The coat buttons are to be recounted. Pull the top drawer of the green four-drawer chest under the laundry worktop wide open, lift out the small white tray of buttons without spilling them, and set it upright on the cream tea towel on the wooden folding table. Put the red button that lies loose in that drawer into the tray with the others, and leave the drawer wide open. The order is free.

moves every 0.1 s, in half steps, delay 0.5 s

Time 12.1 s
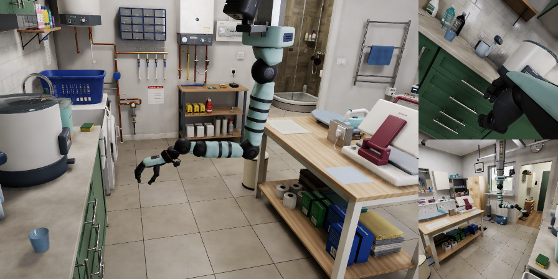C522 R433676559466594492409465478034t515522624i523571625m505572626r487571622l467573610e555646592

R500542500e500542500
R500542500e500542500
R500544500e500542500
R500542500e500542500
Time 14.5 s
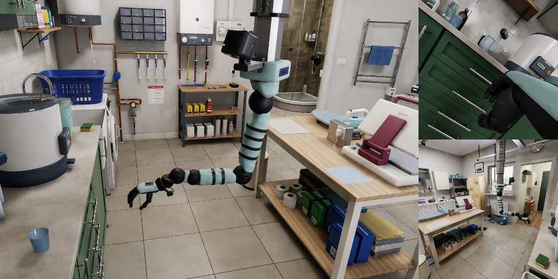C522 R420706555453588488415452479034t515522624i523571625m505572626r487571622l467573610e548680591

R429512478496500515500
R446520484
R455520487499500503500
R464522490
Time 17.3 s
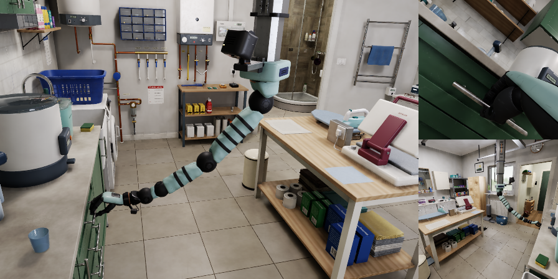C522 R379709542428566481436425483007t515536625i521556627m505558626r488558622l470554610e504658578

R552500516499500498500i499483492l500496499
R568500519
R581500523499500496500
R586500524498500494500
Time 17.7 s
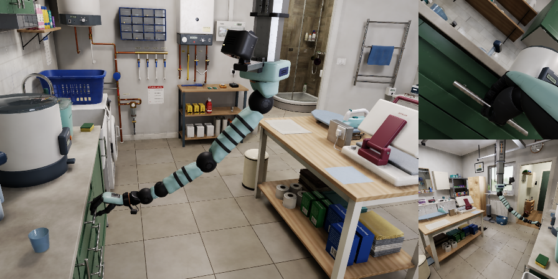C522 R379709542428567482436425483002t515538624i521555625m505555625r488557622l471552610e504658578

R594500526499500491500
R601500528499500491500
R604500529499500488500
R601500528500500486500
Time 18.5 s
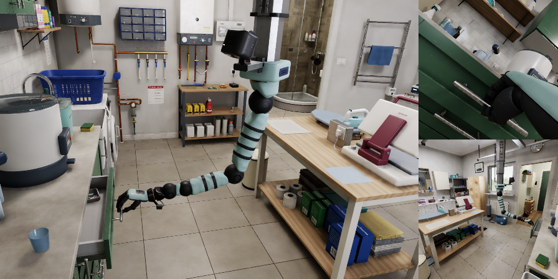C522 R409709550432572483431430481002t515538624i521555625m505554626r488557622l471552610e538677587

R600502527502500484500l499496499
R600502527502500484500l499497499
R600502527500500486500l499497499
R602502525500500486500t505530485l499497499
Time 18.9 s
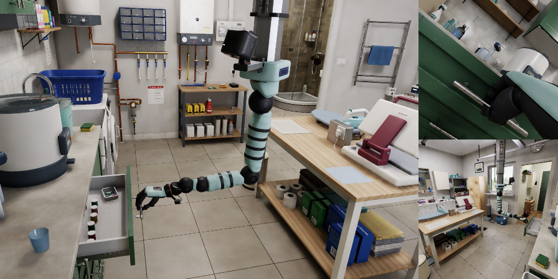C522 R431709555440579486424439479001t515538624i521554625m505554626r488557622l471551610e559681593

R602502525500500486500l499497499
R600502527498500487500l499497499
R596502524499500488500l499497499
R588502523499500488500l498498499
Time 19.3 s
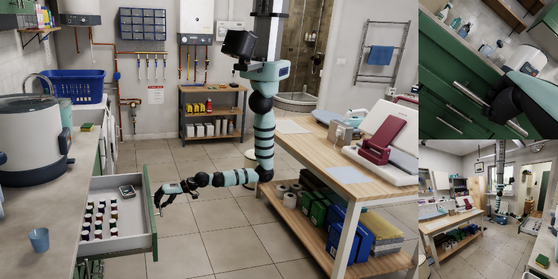C522 R452709561448585488418447478001t515537624i521554625m505554626r488556622l471551610e577680598

R573502518m500492496l498498499
R557502512496502493500i499486494l498498499
R546500510t504529486l498498499
R540500509l498498500
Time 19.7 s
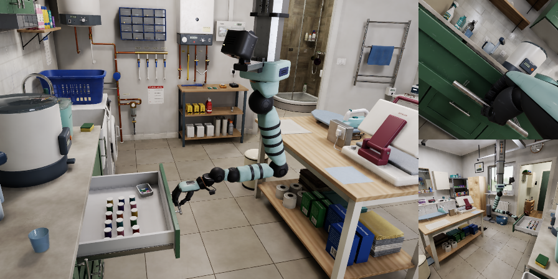C522 R473709567456589490414454477001t515537624i521554625m505554625r488556622l471551609e596675603

R537500509l498499500
R532500508r500494497l498499500
R519500504l498498499
Ri499484493l498497499
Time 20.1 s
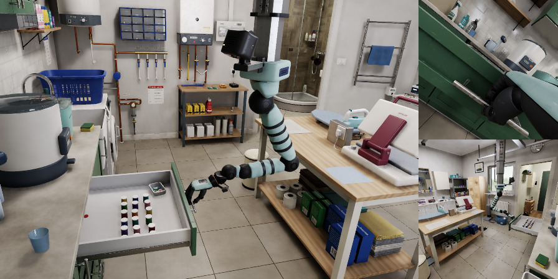C522 R487709571460591490412459476000t516538624i521553625m505553625r488556622l471552609e610668607

Rl498498499
R510500500l498498499
Rl498498500
Rt504527487l498499500
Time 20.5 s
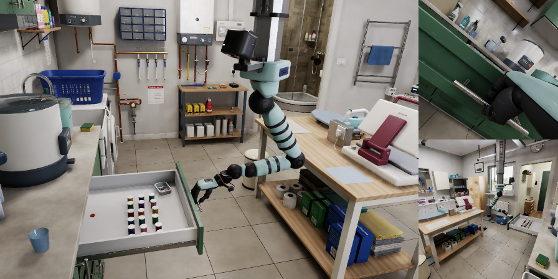C522 R493709572460591490412458476000t515539624i521554625m505554626r488557622l471553609e617663607

Rt503521491i499488495m500494497r500495498l498499500
R511500502t501507498i500496499m500498499r500498499
R513500501t500499500i500501500m500501500r500501500l500501500
R514500503
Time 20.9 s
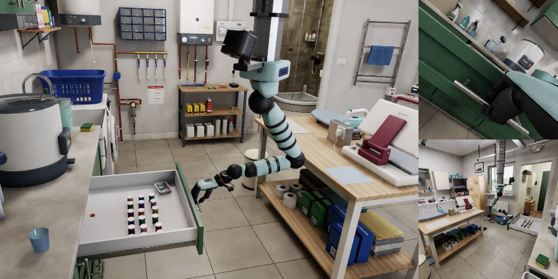C522 R494710572460591490412459477000t515539623i521554625m505554626r488557622l470554608e617663607

Rt500499500i500499499m500500499l500501500
R511502502t500499500i500498499r500499499
R511502502t500497500i500499499m500500498r500500499l500502500e502496518
R511502502t500493500i500502498m500506498r500504499l499506500
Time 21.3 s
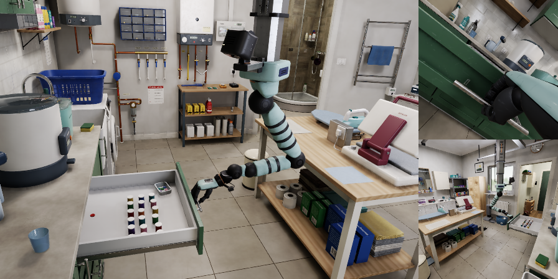C522 R494709572460591490412459477002t515539624i521556626m505555626r488559622l470555609e618663607

R511498502t500491500i501505498m500509498r500504498
R510480500t500493501m500506497r500505498l498509500
R505460504501500502500i500501499r500502498
R498446501501500504500i500499499m500499499r500500499l499503500
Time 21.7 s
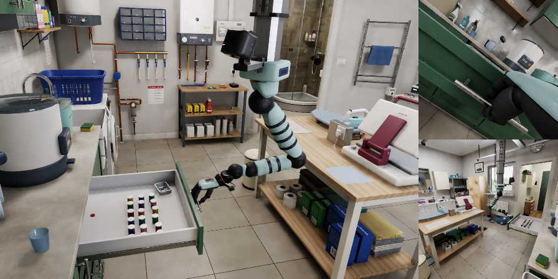C522 R495709572460591489412459477007t515538624i522561626m505559627r488563623l470558609e619662606

R492438498497500507500i500499500m500498500r500497501
R485432496497500509500i500499501m500498501
R477432494497500514500m500498501l500499500
R450442490497500517500
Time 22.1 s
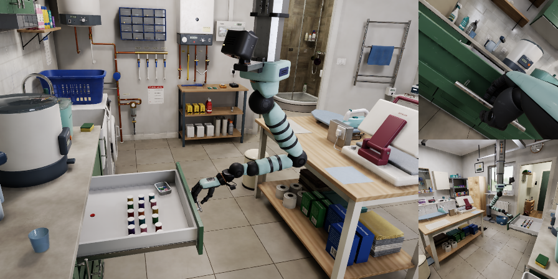C522 R496707573460591489412459477023t515529624i522567625m505568625r487569621l468566609e619662607

R429454488496502515500
R412458494498506504500
R408458507502508489500
R407458512505510479500
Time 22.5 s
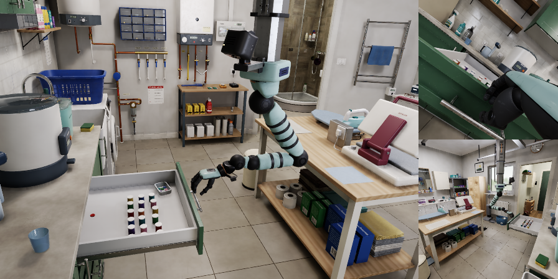C522 R494693572455589488414454478023t515528625i522566625m505566625r487567622l468567609e620661607

R415462517505510475500
R435468515504508478500
R456478513503506483500
R480490506
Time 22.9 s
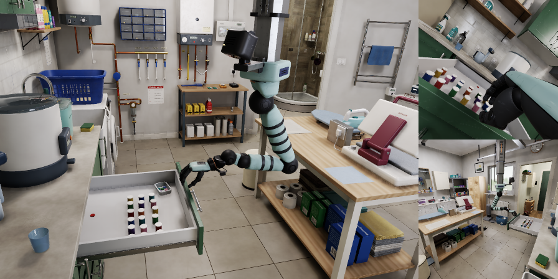C522 R478683571450586488416449481022t515528625i522565626m505565625r488566622l468567609e608669604

hold
hold
R501500502500500500500
hold
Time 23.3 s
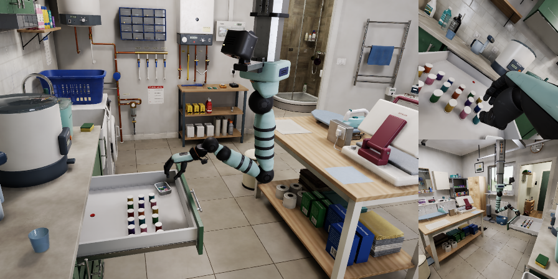C522 R462675574464593494408463485022t515528625i522565626m505565625r488566622l468567609e577680596

R500500500t500496501i501506502m500496498r500499499
Rt500483502i502519503m500484486r501488493l501495498
Rt500470501i503530501m500477466r502477476l504478487
Rt500468498i503532497m500482459r501475457l506470468
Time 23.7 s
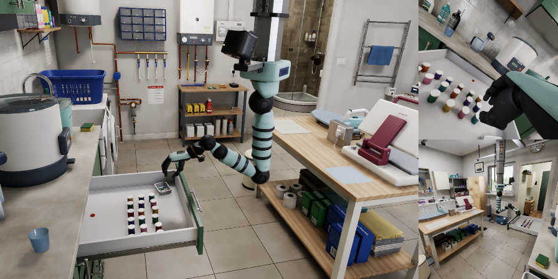C522 R461674575466594495407465486022t515528625i522565626m505565625r488566622l468567609e571681595

Rt500474496m500493468r500485456l504478458
Rr500496472l501493467
Rm500500494r500502487l499501482
Rm500501496r500502495l500501493
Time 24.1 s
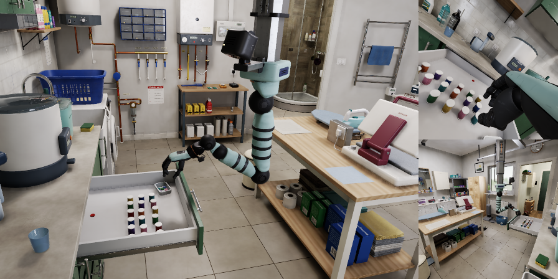C522 R460674575466594495407465486032t515519626i523578628m505555617r488559618l468563608e571681595

Rm500501496r500501497
hold
hold
hold
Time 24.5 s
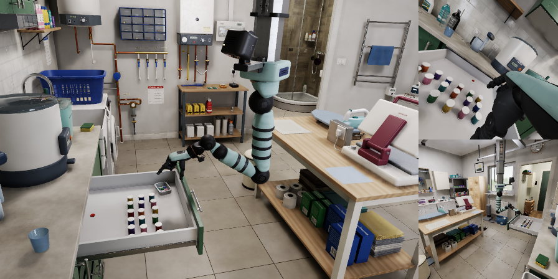C522 R461674575466594495407465486069t515489623i526604625m505542578r489539570l473537564e571681595

hold
hold
hold
hold
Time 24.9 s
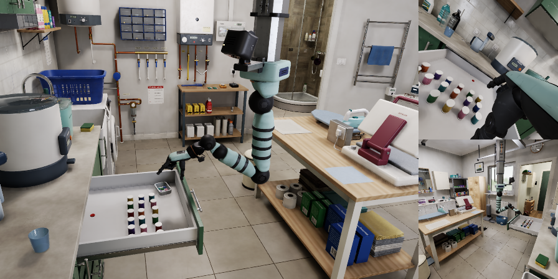C522 R461674575466594495407465486071t515488623i526604625m505543574r489540566l473537560e571681595

hold
hold
hold
hold
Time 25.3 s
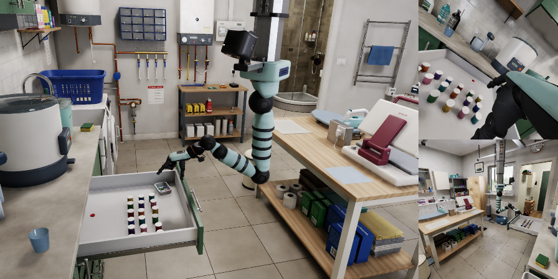C522 R461674575466594495407465486071t515488623i526604625m505543574r489540566l473537560e571681595

hold
hold
hold
hold
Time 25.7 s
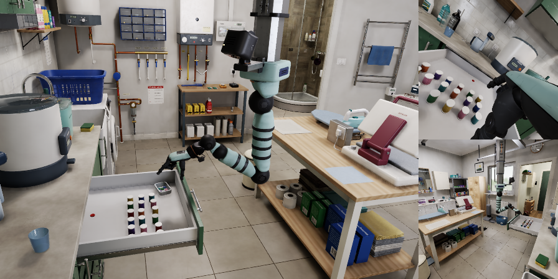C522 R461674575466594495407465486071t515488623i526604625m505543574r489540566l473537560e571681595

B500494500
B500482500
B499466500
B499454500
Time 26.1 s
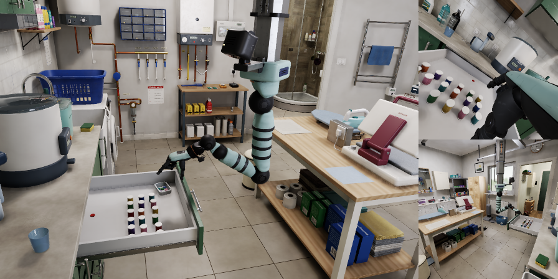C522 R461674575466594495407465486071t515488623i526604625m505543574r489540566l473537560e571681595

B499446500
B499445501
B499450501
B499461500
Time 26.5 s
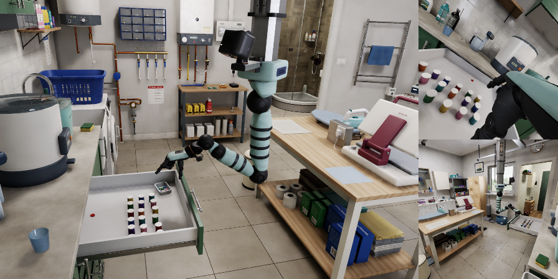C522 R457674577466594495407465486071t515488623i526604625m505543574r489540566l473537560e569681597

B499475500
hold
hold
hold
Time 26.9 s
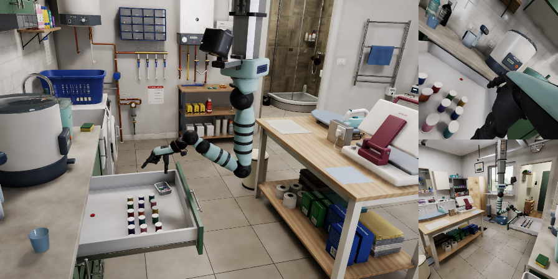C522 R437674591466594495407465486071t515488623i526604625m505543574r489540566l473537560e550681609

hold
hold
hold
hold
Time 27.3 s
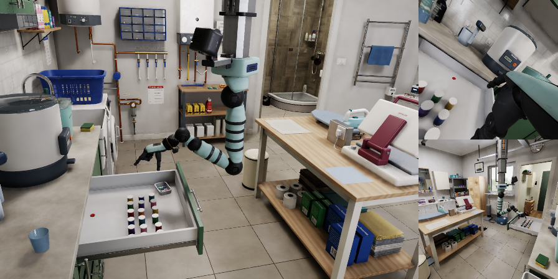C522 R429674596466594495407465486071t515488623i526604625m505543574r489540566l473537560e540681616

hold
hold
hold
hold
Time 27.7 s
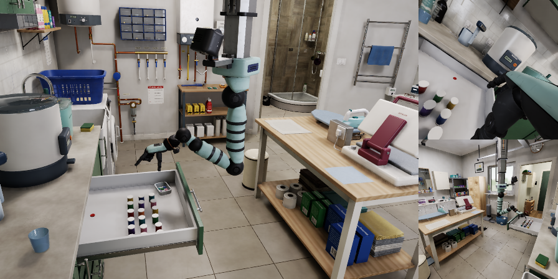C522 R430674595466594495407465486071t515488623i526604625m505543574r489540566l473537560e541681616

hold
hold
hold
R481514486497500499500t500507502i500496501
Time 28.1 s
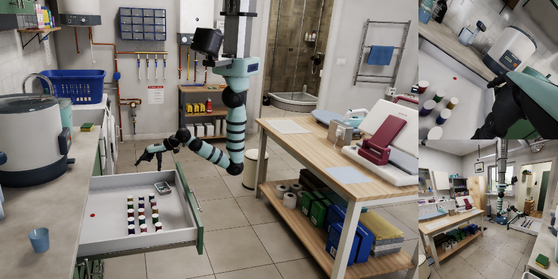C522 R430674595466594495407465486071t515488623i526604625m505543574r489540566l473537560e541681616

R464528471495500496500t500511502i499493501
R446538459492500496500t500513501i499490500
R439546452491500494500t500512498i499490500
R435548450490502492500t500510494i499490496
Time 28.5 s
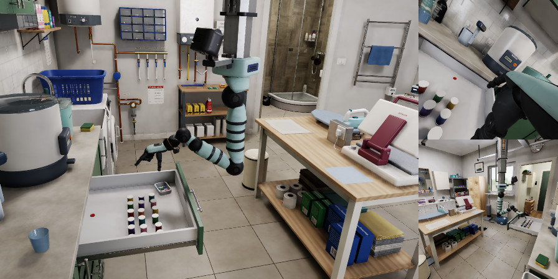C522 R430674595466594495407465486071t515488623i526604625m505543574r489540566l473537560e541681616

R433548451488504493500t500510490i499490492
R436548452487512492500t500510487i499490488
R441544455486520490500t500510489i499490487
R448538458487526492500t500510494i499490492
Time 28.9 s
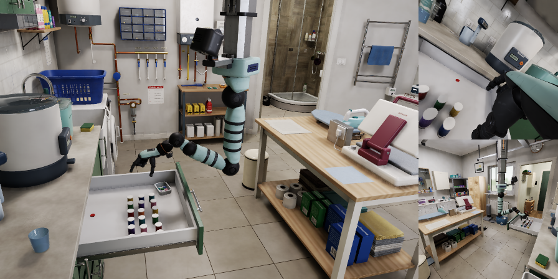C522 R421681588469594490406467487055t515500625i525595626m505543574r489540566l473537560e535681615

R456534467487528492500t500501499i500501500
R462532468486528493500t501507498i500493498m500500499r500500499l500500499
R460530469486530493500t500502499i500498499m500501500r500500499
R460530469486530493500t500504499i500498498r500501500
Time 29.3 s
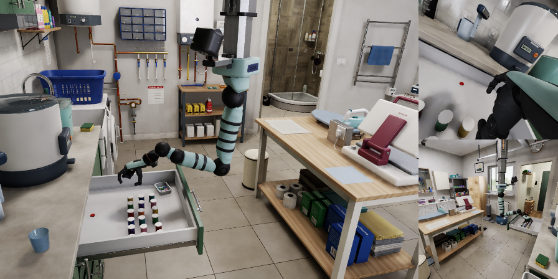C522 R407692577474595483404473496034t515513613i524581616m505543574r489540566l473537560e522680612

R460530469485528496500i500499500m500500501r500500501
R461530471485528496500t500502500i500495499m500499500r500500499
R463528470487528495500t501508498i499489496m500500497r500500497l500501498
R463524470488526496500t500499500i500499500m500501500r500499500l500500501
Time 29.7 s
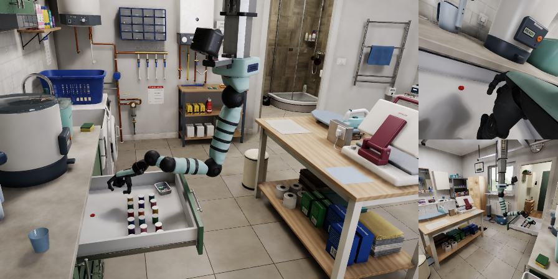C522 R398699570476595478404480519023t516520609i523574611m505543574r489540566l473537559e511678604

R465524473489526495500m500500501r500500501l500500501
R470520477491524494500r500500502
R469516475494520494500
R474514479494518494500
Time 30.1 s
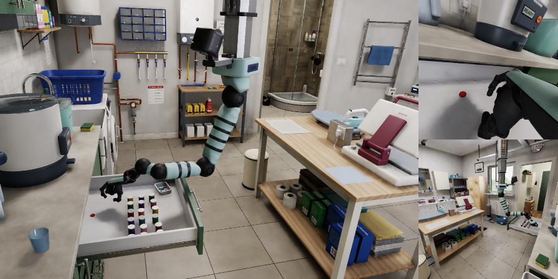C522 R389706563475593472410488541018t516523608i523570609m505543574r489540566l473537559e502674597

R475512481494518494500
R475514481496516493500
R474512479496516493500
R479510483494514494500
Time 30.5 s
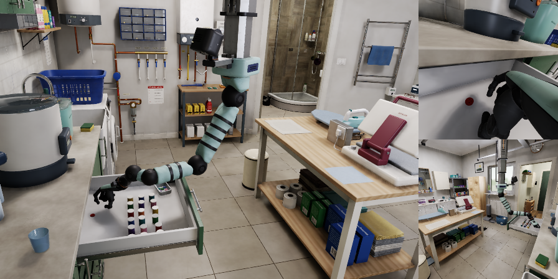C522 R381711557473591470419495558019t516522608i523570609m505543574r489540566l473538560e492667588

R484508487495512496500
R491506494
hold
hold
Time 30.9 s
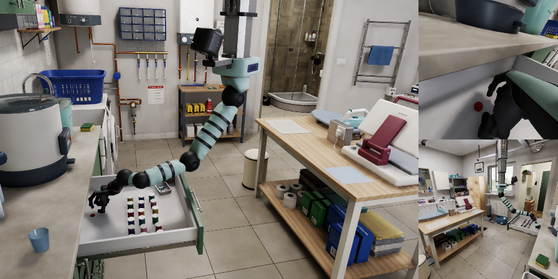C522 R375714552473592470427501568020t515522608i523570609m505543574r489540566l473538560e483659581

hold
R502506499
R502510499
R503514501
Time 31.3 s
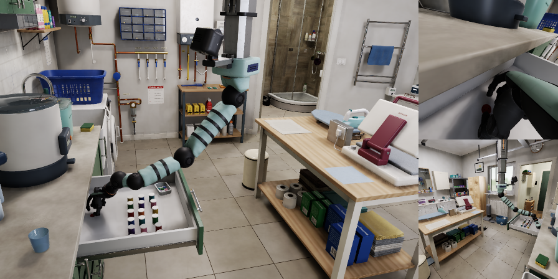C522 R372715549473591469432505573020t515522608i523570609m505543574r489540566l473538560e477652577

R500512500
R500508500
R500504500
hold
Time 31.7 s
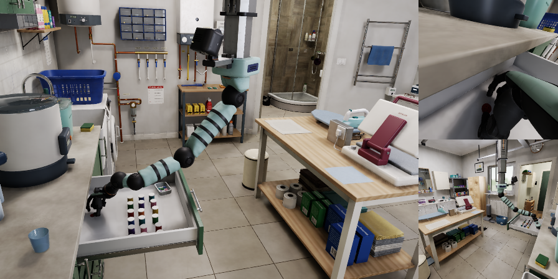C522 R373716549473591469432505573020t515522608i523570609m505543574r489540566l473538560e477652577

R500502500
hold
hold
R500502500
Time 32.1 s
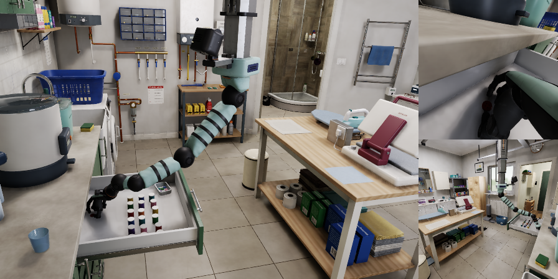C522 R373718549473591469432505573020t515522608i523570609m505543574r489540566l473538560e477652577

R500504500
hold
Rt500500501
hold
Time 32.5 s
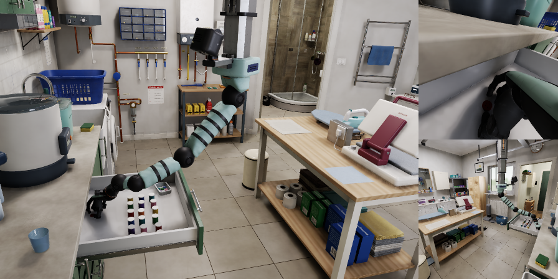C522 R373719549473591469432505573020t516522608i523570609m505543574r489540566l473538560e477652577

hold
Rt500503500i500497500
Rt500505500i500495500
R501502502
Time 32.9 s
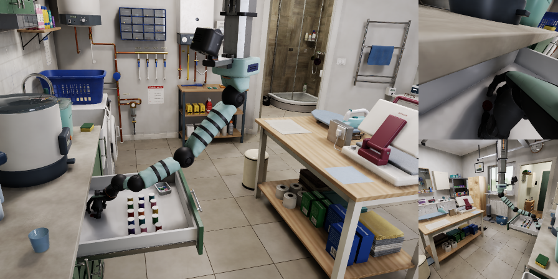C522 R373719549473591469432505573020t516522608i523570609m505543574r489540566l473538560e477652577

Ri500495500
Ri500495500
R500502500
Rt499502500i499495500
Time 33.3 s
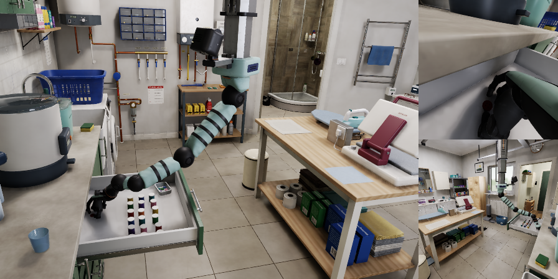C522 R373719549473591469432505573018t516523608i523569609m505543574r489540566l473538560e477652577

Rt499503501i499495500
Rt500504501
Rt500500501i500499500
Rt500502499i500498498m500500499r500500499l500500499
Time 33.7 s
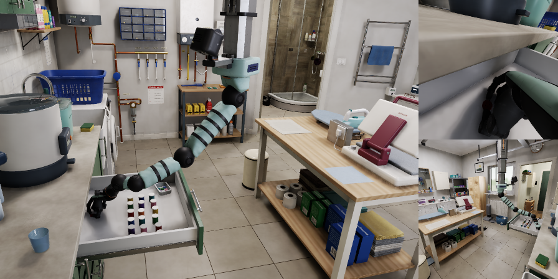C522 R373719549473591469432505573011t516527608i522562609m505543574r489540566l473538560e477652577

Rt500503499i500496498m500500497r500500497l500500497
hold
Rt500505499i500495498m500500497r500500497
Rm500500497r500500497l500500498
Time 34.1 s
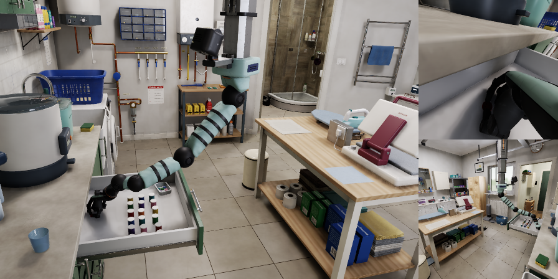C522 R373718549473591469432505573008t516528608i522558610m505543574r489540566l473538560e477652577

Rm500500497l500500498
Rm500500497r500500497l500500498
R504496502m500500497r500501497l500500498
R508486504502498499500
